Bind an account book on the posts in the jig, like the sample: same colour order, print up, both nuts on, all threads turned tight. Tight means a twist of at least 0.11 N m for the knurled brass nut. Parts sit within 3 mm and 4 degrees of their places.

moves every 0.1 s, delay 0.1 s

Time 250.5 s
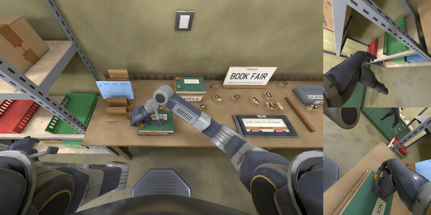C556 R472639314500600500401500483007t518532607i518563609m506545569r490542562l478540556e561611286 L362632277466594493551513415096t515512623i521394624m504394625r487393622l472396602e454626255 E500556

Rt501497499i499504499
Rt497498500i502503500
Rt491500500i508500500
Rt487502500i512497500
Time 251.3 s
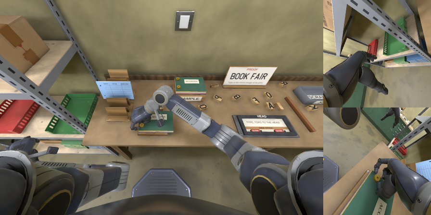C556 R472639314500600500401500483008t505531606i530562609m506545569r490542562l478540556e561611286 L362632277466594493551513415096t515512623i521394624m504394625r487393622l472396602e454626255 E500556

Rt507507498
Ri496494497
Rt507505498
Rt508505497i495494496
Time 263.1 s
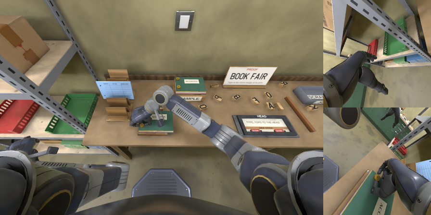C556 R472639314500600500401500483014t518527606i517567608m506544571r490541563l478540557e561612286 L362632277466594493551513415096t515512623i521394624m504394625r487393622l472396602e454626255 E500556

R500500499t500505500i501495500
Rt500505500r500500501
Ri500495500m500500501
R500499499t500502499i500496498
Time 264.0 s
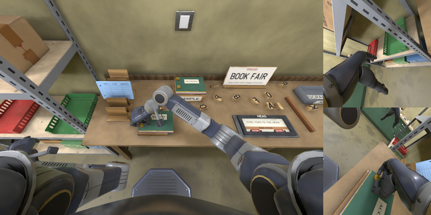C556 R471639314500600500401500483008t517530606i518562607m506544571r490540563l479539557e561611286 L362632277466594493551513415096t515512623i521394624m504394625r487393622l472396602e454626255 E500556

R501500499500513500500t502518491m500500497r500500497l500500498
R501500498500517500500m500500497r500500497l500500498
R501500500500518500500
R501500500500518500500m500500497r500501497l500501498
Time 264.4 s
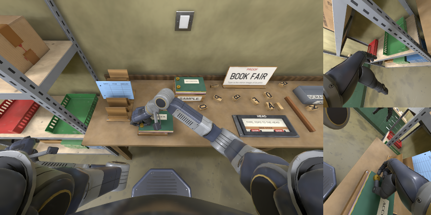C556 R471639314500600500400500502007t515531607i518562608m506544567r490540559l479540554e561614283 L362632277466594493551513415096t515512623i521394624m504394625r487393622l472396602e454626256 E500556

R501500500500518500500
R501500500500518500500
R501500500500518500500t506518490m500501498r499501499l500501498
R501500500500518500500
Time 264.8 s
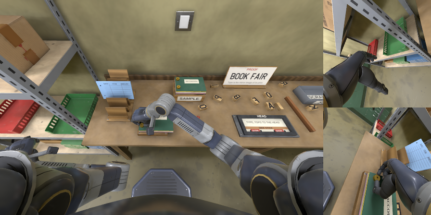C556 R472639314500600500404500528007t514531607i518562608m506544564r490541557l479541553e561617278 L362632277466594493551513415096t515512623i521394624m504394625r487393622l472396602e454626256 E500556

R501500499501518500500
R501500499501518500500r500502499
R501500498500518500500
R501501498500519500500e496503495
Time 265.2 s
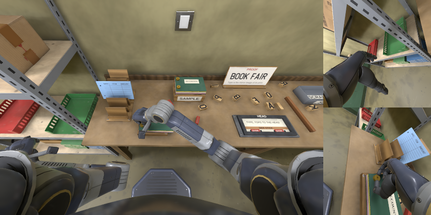C556 R472639314500600501415499553007t514531607i518562608m506545563r490542556l478542551e559620273 L362632277466594493551513415096t515512623i521394624m504394625r487393622l472396602e454626255 E500556

R502501499500518500500
R502501499500518500500
R502501499500519499500
R502500499500514500500
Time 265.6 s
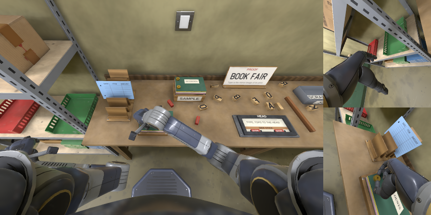C556 R472639314500600501432499573007t512531606i518563608m506545563r490543556l478542551e557621271 L362632277466594493551513415096t515512623i521394624m504394625r487393622l472396602e455626256 E500556

hold
Rt510518489
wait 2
R501499499500500500500
hold
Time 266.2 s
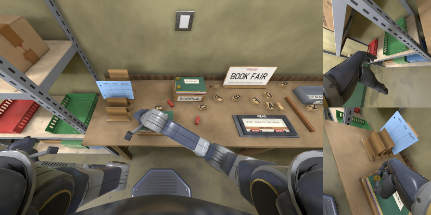C556 R472639314500600501438499579007t512531607i518562608m506545563r490543556l478542551e556622270 L362632277466594493551513415096t515512623i521394624m504394625r487393622l472396602e455626256 E500556

Rt511519489i504483490
hold
Rt508515493i502487493
Rt502505498i501495498
Rt499499500i500501500
Rt499498500i500502500
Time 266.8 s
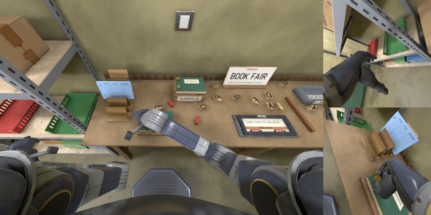C556 R472639314500600501438499578008t513531607i518562608m506545563r490543556l478542551e556622271 L362632277466594493551513415096t515512623i521394624m504394625r487393622l472396602e454626255 E500556

Rt499496501i499504500
Rt499495500i499505500
Rt501494500i499507500m500499505r500498503l500499504
Rt503495499i499505499m500498507r500497504l500499503
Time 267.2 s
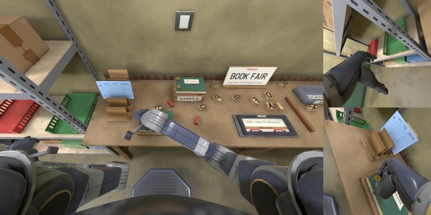C556 R472639314500600501438499579013t512527607i517566609m506545563r490543556l478542551e556622271 L362632277466594493551513415096t515512623i521394624m504394625r487393622l472396602e454626255 E500556

Rt504497499i500503499m500499509r500499505l501498506
Rt503499500m500500506r500499503l500499503
R501499499t502500500m500501504l500500503
R502493499r500500502l500500502
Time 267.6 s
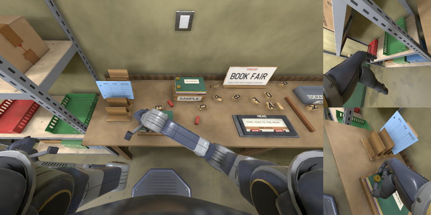C556 R472639314500600501438499579020t515523606i517571608m506543572r490541561l478540556e556622271 L362632277466594493551513415096t515512623i521394624m504394625r487393622l472396602e454626255 E500556

R504486500r500500502
R508477500501498500500m500500501r500500502
R513470501502496501500r500500502l501500501
R520466503503494503500r500500502
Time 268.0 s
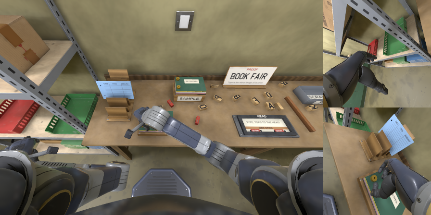C556 R473633314499600501437499578020t516523606i517571608m506544574r490540563l478540558e556621273 L362632277466594493551513415096t515512623i521394624m504394625r487393622l472396602e454626255 E500556

R526466503505492504500r500500502
R534469504506490505500l500499501
R540473506507488505500
R543476507508487506500e522505479
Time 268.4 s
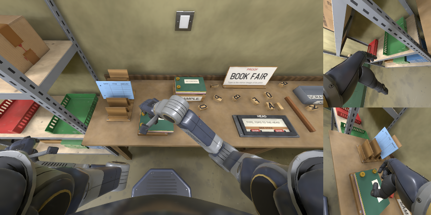C556 R484619316493599508429490570020t516523606i517571608m506544574r490540566l479539559e561621271 L362632277466594493551513415096t515512623i521394624m504394625r487393622l472396602e454626255 E500556

R544479506508487506500e520504478
R541481506507488505500e514502482
R535484506506489505500e511500488
R524488504505492504500
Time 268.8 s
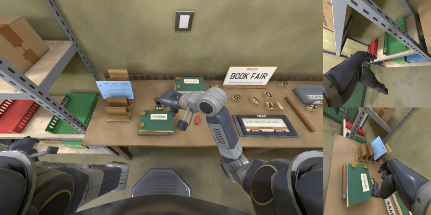C556 R502609320482597517419476553020t516523606i517571608m506544574r490540566l478539560e569623262 L362631277466594493551513415096t515512623i521394624m504394625r487393622l472396602e454626255 E500556

R515493502503495502500
R508496500501497500500
R504498500
R502499500500499500500
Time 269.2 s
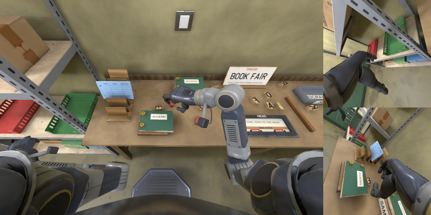C556 R510605321477595520415470544020t516523606i517571608m506544574r490540566l478539560e572622260 L362632277466594493551513415096t515512623i521394624m504394625r487393622l472396602e454626255 E500556

hold
R501500499
hold
hold
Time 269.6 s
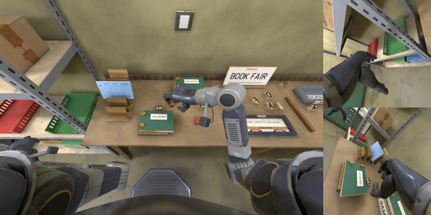C556 R510605322476595520415470543020t516523606i517571608m506544574r490540566l478539560e572622260 L362632277466594493551513415096t515512623i521394624m504394625r487393622l472396602e454626255 E500556

hold
hold
hold
hold
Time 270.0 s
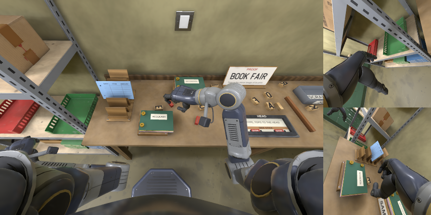C556 R510605322476595520415470543020t516523606i517571608m506544574r490540566l478539560e572622260 L362632277466594493551513415096t515512623i521394624m504394625r487393622l472396602e454626255 E500556

hold
hold
hold
hold
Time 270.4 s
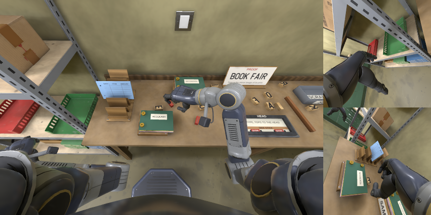C556 R510605322476595520415470543020t516523606i517571608m506544574r490540566l478539560e572622260 L362632277466594493551513415096t515512623i521394624m504394625r487393622l472396602e454626255 E500556

done
